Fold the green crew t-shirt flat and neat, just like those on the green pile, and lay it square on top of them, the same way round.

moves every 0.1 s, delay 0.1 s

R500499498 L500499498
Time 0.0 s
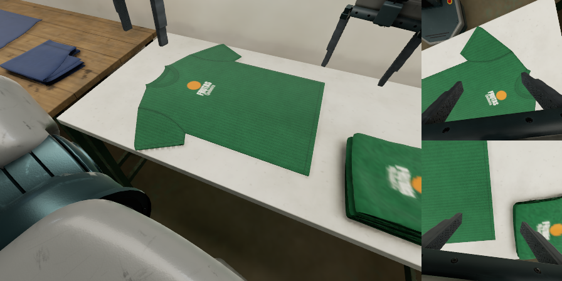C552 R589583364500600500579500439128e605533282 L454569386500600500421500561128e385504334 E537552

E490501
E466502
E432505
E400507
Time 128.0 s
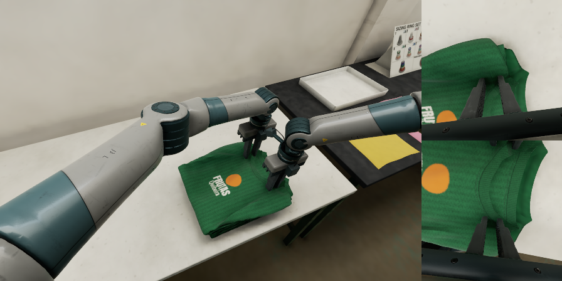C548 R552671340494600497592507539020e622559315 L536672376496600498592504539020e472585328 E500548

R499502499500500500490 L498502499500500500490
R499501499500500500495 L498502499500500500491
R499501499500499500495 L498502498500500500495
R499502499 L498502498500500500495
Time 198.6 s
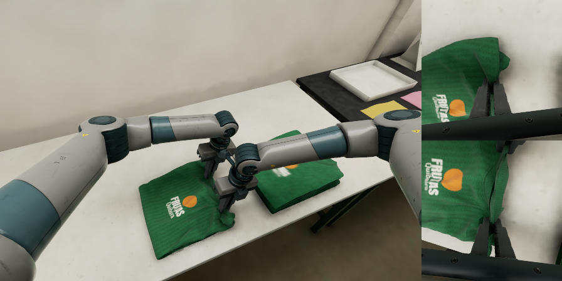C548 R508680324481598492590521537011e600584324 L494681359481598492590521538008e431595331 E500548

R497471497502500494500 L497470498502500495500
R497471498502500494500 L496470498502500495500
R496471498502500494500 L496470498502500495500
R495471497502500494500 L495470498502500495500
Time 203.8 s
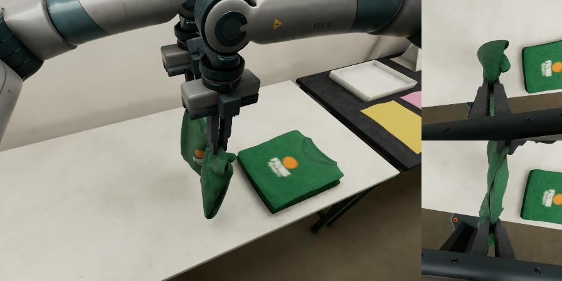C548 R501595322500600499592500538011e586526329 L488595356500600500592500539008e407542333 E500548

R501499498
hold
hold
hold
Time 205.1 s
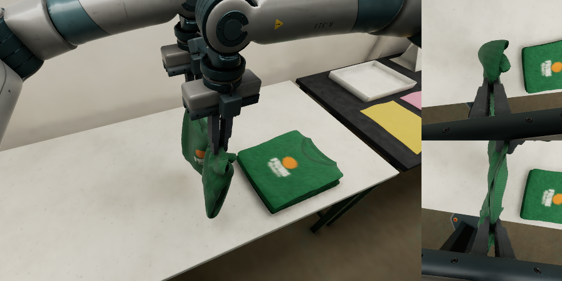C548 R502595322500600499592500538011e587526330 L488595356500600500592500539008e409542334 E500548

B514462500
B518452500
B521445500
B522441500
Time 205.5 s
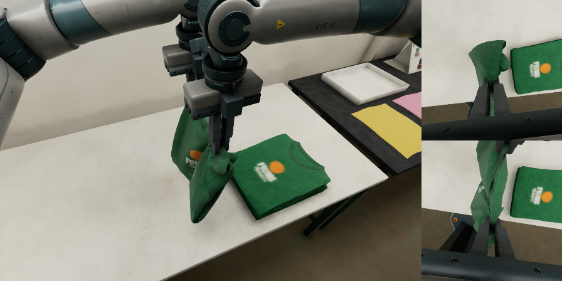C548 R502595322500600499592500538011e587526329 L488595356500600500592500539008e408542334 E500548

B522442500
B520445500
B518451500
B515459500
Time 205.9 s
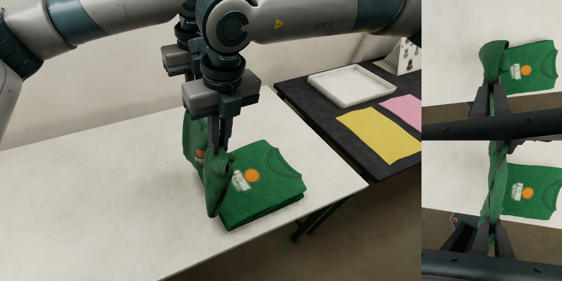C548 R501595321500600499592501538011e585526329 L487595356499600500592501539008e407541333 E500548

B511470499
B506483499
R495499498501500499500
hold
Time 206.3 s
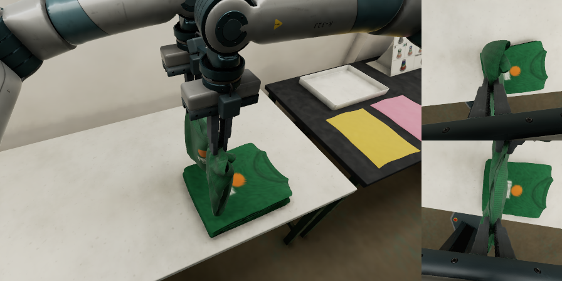C548 R501595321499600499592501538011e583526329 L487595356499600500592501539008e405541332 E500548

hold
hold
hold
hold
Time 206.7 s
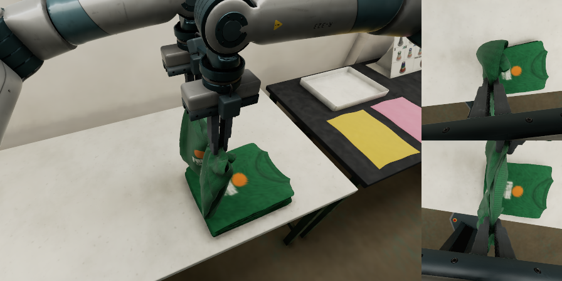C548 R502595322500600500592500538011e586526330 L488595356500600500592500539008e408542333 E500548

hold
hold
hold
hold
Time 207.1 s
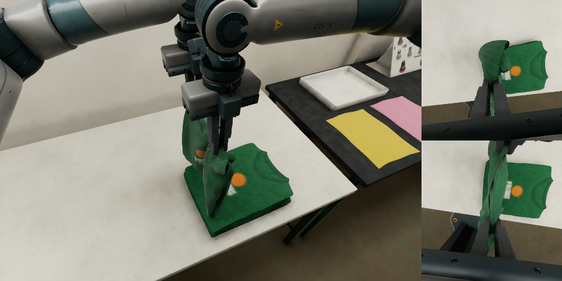C548 R502595322500600500592500538011e586526329 L488595356500600500592500539008e407542333 E500548

hold
hold
hold
hold
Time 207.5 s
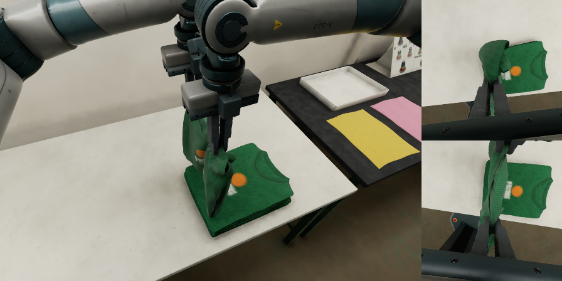C548 R502595322500600500592500538011e585526329 L488595356500600500592500539008e407542333 E500548

hold
hold
hold
hold
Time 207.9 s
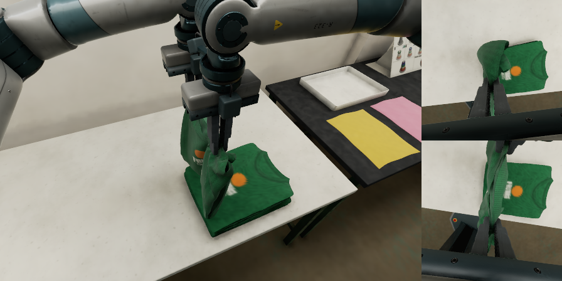C548 R502595322500600500592500538011e586526329 L488595356500600500592500539008e407542333 E500548

hold
hold
hold
hold
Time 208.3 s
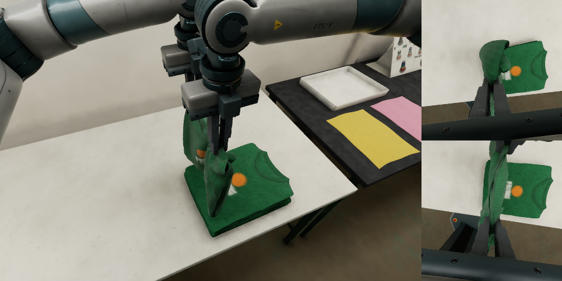C548 R502595322500600500592500538011e585526329 L488595356500600500592500539008e407542333 E500548

hold
hold
hold
hold
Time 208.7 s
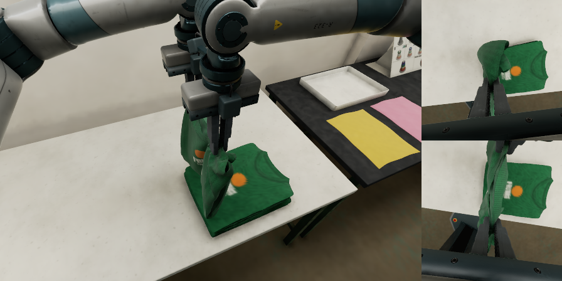C548 R502595322500600500592500538011e585526329 L488595356500600500592500539008e407542333 E500548

hold
hold
hold
R501499499
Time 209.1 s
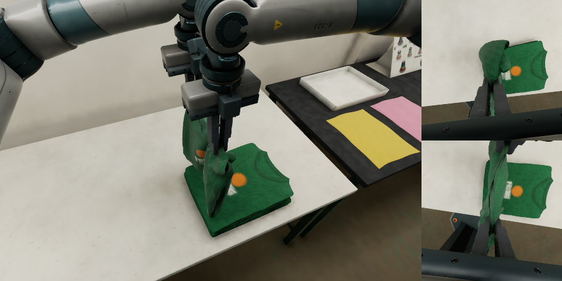C548 R502595322500600500592500538011e585526329 L488595356500600500592500539008e407542333 E500548

R504498500 L503498500
R509497501501500499500 L508497501501500498500
R516495504501500498500 L515496504501500497500
R522494506502500497500 L521495506502500496500
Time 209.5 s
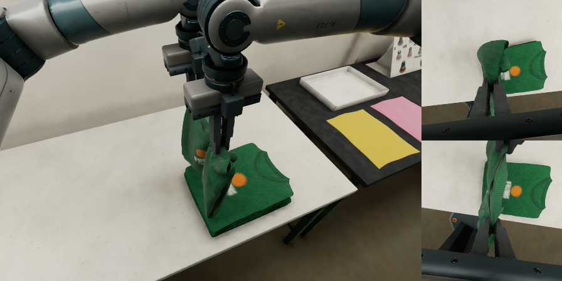C548 R504595322501600500592499538011e588526329 L490595357501600500592499539008e409542334 E500548

R528493508502500495500 L527493508502500496500
R532493510502500495500 L532492510503500495500
R536493511503500494500 L535492511503500495500
R537493512503500494500e524495489 L537493512503500494500
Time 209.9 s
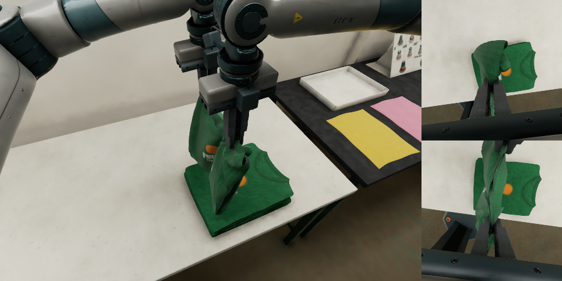C548 R513593326505600502592494538011e594525326 L499593360506600502592494539008e415541335 E500548

R538493512503500493500e523495489 L538493513503500494500
R538493513503500493500e523497489 L538494513503500493500
R538494513503500493500e523499489 L538494513503500493500
R538495513503500493500e524498488 L538495513503500493500
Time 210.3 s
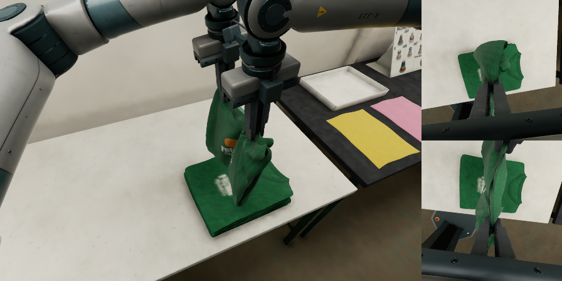C548 R526591330512599505592487538011e602524322 L511591365512599505591487538008e424542337 E500548

R538496513503500493500 L538496513503500493500
R538497513503500493500 L538497512504500493500
R538498513503500493500 L538498512504500493500
R537499512503500493500 L537499513504500493500
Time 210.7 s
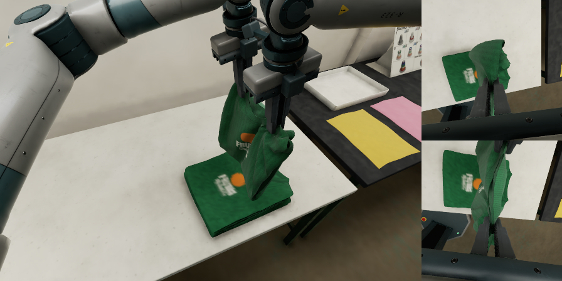C548 R538591335519598508590479538011e609523318 L524590369519598508590479538008e432543337 E500548

R537499513503500493500 L537499513503500493500e527502501
R536499513503500493500e518496487 L537500514503500493500
R537500514503500493500e517489484 L537500514503500493500
R537500514503500493500e516490485 L536501514504500493500
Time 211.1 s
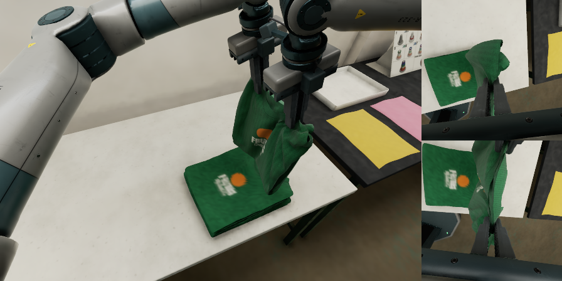C548 R551591339526596511589472537011e615523313 L536591374526596510589472537008e441543337 E500548

R537501514503500493500e516497487 L536501514504500493500
R536502515503500493500e516503489 L536502514504500493500
R536503515503500493500e515502489 L536503515504500493500
R536504515503500492500e512494488 L536503516504500493500
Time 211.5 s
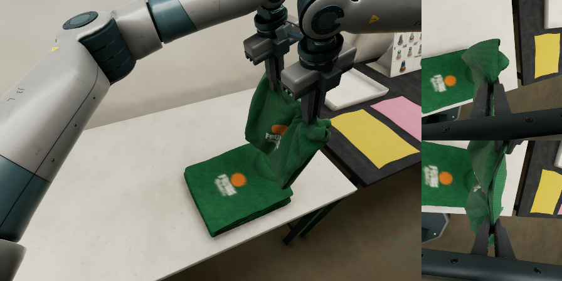C548 R563592345532594513586465536011e621522309 L548592379533594514586465536008e449545337 E500548

R536504515504500492500e511495489 L536504515503500493500
R534504514504500493500e511498490 L534504514503500493500
R531504513503500494500e511503492 L530504513503500493500
R526503511503500494500 L526504511503499494500
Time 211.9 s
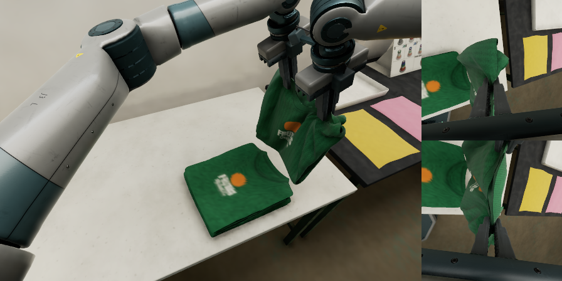C548 R574594350539591516584458535011e625521305 L560594384539591516584458535008e458548336 E500548

R520503509 L521503508503499495500
R514501506502500496500 L515502506
R508500503 L508500503
L503499501
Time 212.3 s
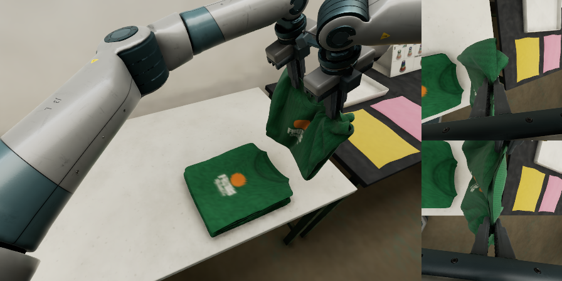C548 R580595352543589518582454534011e626522304 L566595387543589518582454534008e463550335 E500548

R501499499
hold
hold
hold
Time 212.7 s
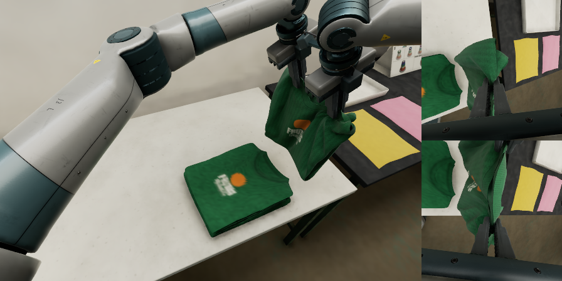C548 R581595353543588518582453534011e627522304 L566595387543589518582454534008e463550335 E500548

hold
R497498499 L498498498
hold
hold
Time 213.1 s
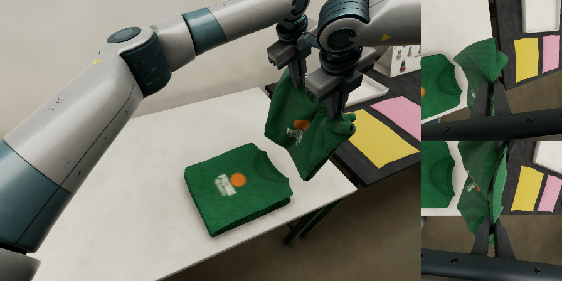C548 R580595353543588518582453534011e626522304 L566595387543589518582454534008e463550335 E500548

hold
hold
hold
hold
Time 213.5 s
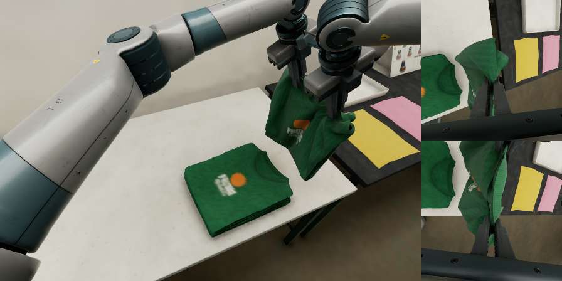C548 R580595353543588518582453534011e626522304 L566595387543589518582454534008e463550335 E500548

hold
hold
hold
R500499500501499499500 L500500500501501498500
R502501502501499498500 L501501502501501497500
